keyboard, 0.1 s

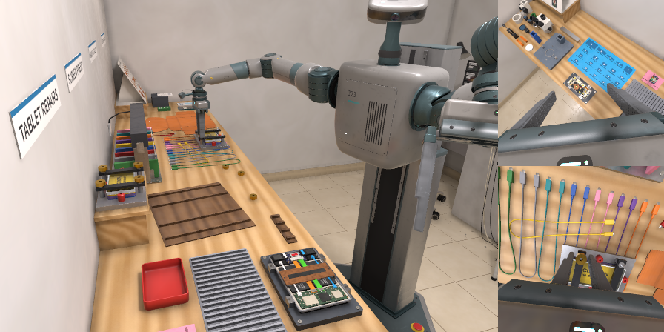R -227 542 1695, 0 100 0, -34 0 94, 36. L 293 258 395, -19 88 -44, -91 0 41, 128. Base. Camera 1361, 0 39 92, 100 -1 0

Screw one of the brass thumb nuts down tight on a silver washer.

R> q3
